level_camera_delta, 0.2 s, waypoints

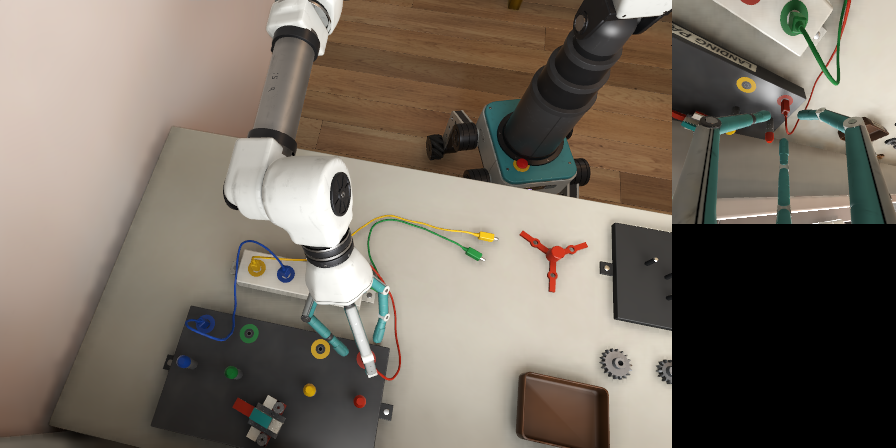R 33 679 74, 22 85 -48, 94 -31 -11, 48, tips 0 -30 199, 27 15 199, -26 15 199. Base. Camera 1556, -1 93 38, 100 1 0

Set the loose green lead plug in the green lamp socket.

R513455527499517478500t500500500i500500500m500500500 B500500500
